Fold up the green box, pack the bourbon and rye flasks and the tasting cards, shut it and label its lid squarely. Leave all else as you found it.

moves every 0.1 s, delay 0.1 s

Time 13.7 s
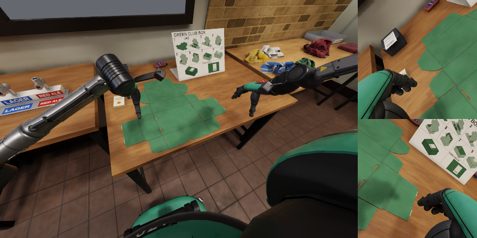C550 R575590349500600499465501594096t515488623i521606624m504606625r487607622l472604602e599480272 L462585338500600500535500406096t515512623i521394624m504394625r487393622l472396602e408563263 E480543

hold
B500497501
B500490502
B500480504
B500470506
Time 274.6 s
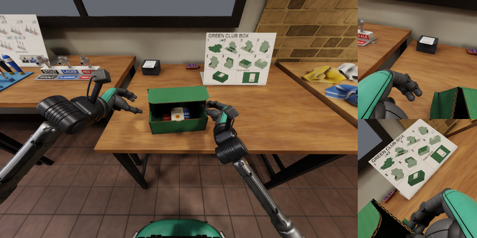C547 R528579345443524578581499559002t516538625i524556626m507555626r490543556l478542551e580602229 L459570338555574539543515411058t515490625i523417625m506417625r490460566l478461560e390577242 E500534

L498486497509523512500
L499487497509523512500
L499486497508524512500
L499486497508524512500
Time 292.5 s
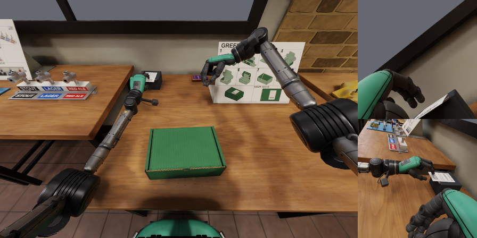C547 R530567368466589471415484550000t515541624i523550625m506551625r490541560l479540555e579549293 L453589408504549587498587452030t515475625i524430625m506430626r490459566l478461560e434588272 E500534

L501500514502500500500e494482517
L498499506e496492508
hold
hold
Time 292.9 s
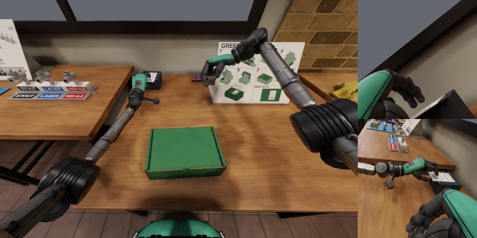C547 R530568368466589470415484550000t515541624i523550625m506551625r490541560l479540555e579549293 L454589412504547588498588453030t515475625i524430625m506430626r490459566l478461560e432583276 E500534

hold
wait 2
L500499499
hold
hold
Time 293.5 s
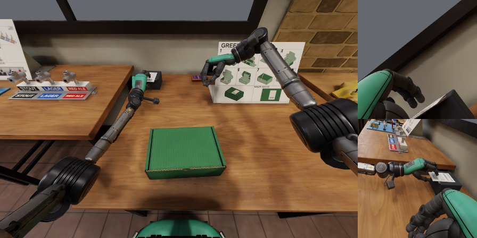C547 R530567368466589471415484550000t515541624i523550625m506551625r490541560l479540555e579549293 L454589412504547588498588453030t515475625i524430625m506430626r490459566l478461560e432583276 E500534

Lt500498500i500501500m500502500
Lt500494500i500505500m500506500
hold
Lt500495500i500505500m500506500
Lt500496500i500505500m500506500
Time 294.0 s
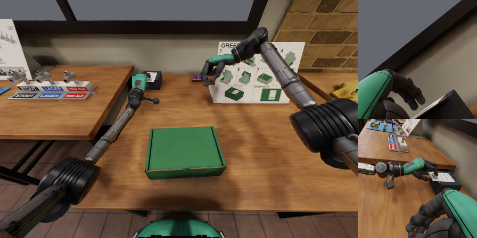C547 R530567368466589471415484551000t515541624i523550625m506551625r490541560l479540555e579549293 L454589412504547588498588453020t515470625i524435625m506436626r490459566l478461560e432583276 E500534

Lt500495500i500505500m500506500
Lt500495500i500505500m500506499
Lt500495500i500505500m500506499
Lt500495500i500505500m500506500
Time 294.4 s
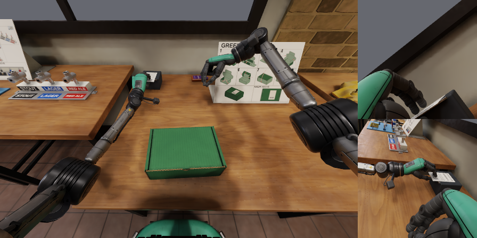C547 R530567368466589471415484550000t515541624i523550625m506551625r490541560l479540555e579549293 L454589412504547588498588453007t515465625i524441626m506443625r490459566l478461560e432583276 E500534

Lt500495500i500506500m500505500
Lt500494500i500506500m500499500
Lt500496498i499501499m500503498
Lt501492497i499502498m499506497r500500499l500500498
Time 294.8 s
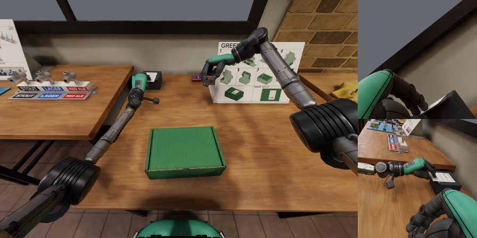C547 R530567368466589471415484550000t515541624i523550625m506551625r490541560l479540555e579549293 L454589412504547588498588453002t515462626i524446626m507446626r490459566l478461560e432584276 E500534

Lt501488495i498505497m499508496r500500497l501500497
Li499506498
L499501500m500508496r500500497l501499497
Lr500500497
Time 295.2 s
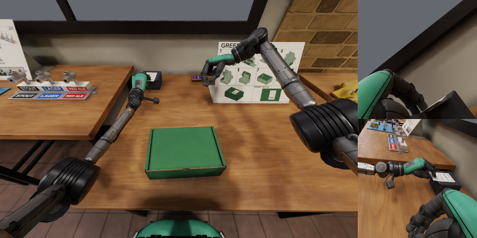C547 R530567368466589471415484550000t515541624i523550625m506551625r490541560l479540555e579549293 L454588412504547588498588453000t515459624i523446625m506446626r490460563l479461557e432583276 E500534

Ll500500498
Lr500500497l500500498
Ll500500498
Lr500499497l500499498
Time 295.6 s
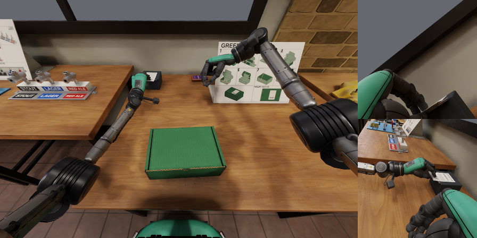C547 R530567368466589471415484550000t515541624i523550625m506551625r490541560l479540555e579549293 L453588412504547588498589454000t515459624i524446625m507446625r491460560l479460554e432583276 E500534

hold
hold
L500497500r499499498l500499498
L500490499
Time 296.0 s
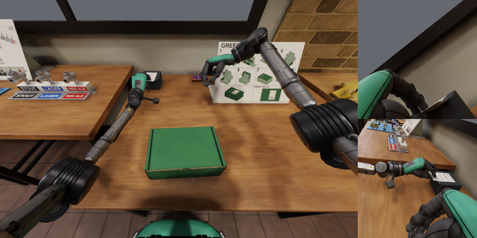C547 R530567368466589471415484550000t515541624i523550625m506551625r490541560l479540555e579549293 L453588412504547588498588453000t516459624i524446625m507446625r491459557l479459552e432584276 E500534

L500484498e506505497
L500480497e504504497
L500476496e497501498
L500474495501500500500e482494500
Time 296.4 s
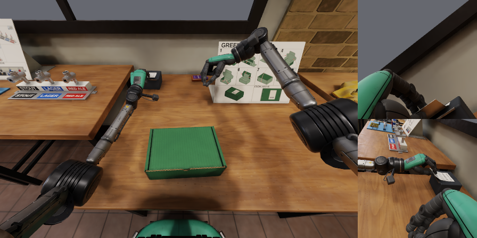C547 R530567368466589471415484550000t515541624i523550625m506551625r490541560l479540555e579549293 L453581411504547588498588453000t515459624i524447625m507448625r490458556l478458551e434585275 E500534

L499473495e472489502
L499472494e472486503
L499464492e470482504
L499458491
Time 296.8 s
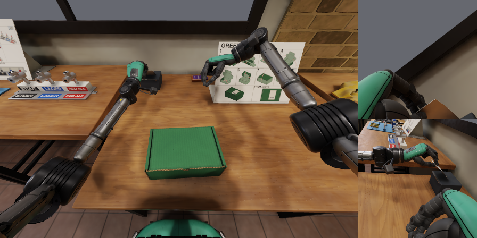C547 R530568368466589471415484550000t515541624i523550625m506551625r490541560l479540555e579549293 L453570409504546589498589454000t515459624i524447625m507448625r490458556l478458551e422579276 E500534

L500473493
hold
L500499500
hold
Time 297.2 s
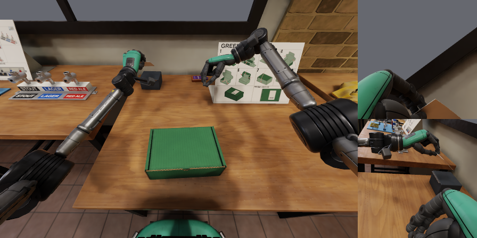C547 R530568368466589471415484550000t515541624i523550625m506551625r490541560l479540555e579549293 L453560407504546588498589454000t515459624i524447625m507448625r490458556l478458551e417576277 E500534

L500498496
L497492474505500500500
L493486451511500500500
L491483439514500499500e482529454
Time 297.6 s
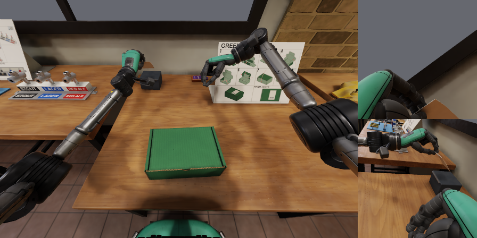C547 R530568368466589470415484551000t515541624i523550625m506551625r490541560l479540555e578549293 L453558399504542591498591458000t515459624i524447625m507448625r490458556l478458551e413581268 E500534

L492482438514500499500
L494482438514500499500
L498484439513500499500e497523452
L508488440511499499500e501519455
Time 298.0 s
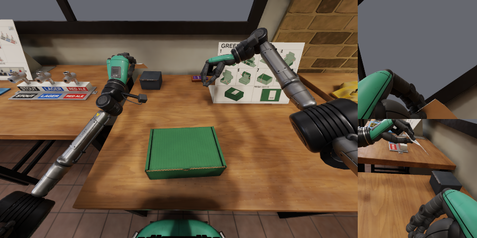C547 R530568368466589470415484550000t515541624i523550625m506551625r490541560l479540555e579549293 L450550373505523597499597477000t515459624i524447625m507448625r490458556l478458551e408592248 E500534

L519492443508499499500e506516461
L534498452e513514473
L547506463499498500500e521514486
L555512475494498500500e531515499
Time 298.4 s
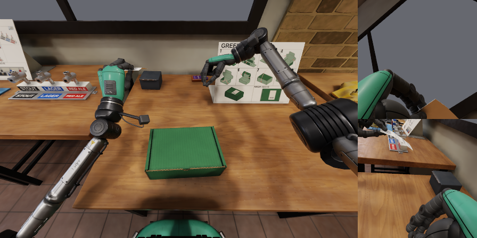C547 R530567368466589471415484550000t515541624i523550625m506551625r490541560l479540555e579549293 L458547353504515599500599485000t515459624i524447625m507448625r490458556l478458551e411596237 E500534

L559515485491498500500e538515507
L561517491490499501500e543513511
L561518493490499501500e547510511
L561518493489499500500e540504518
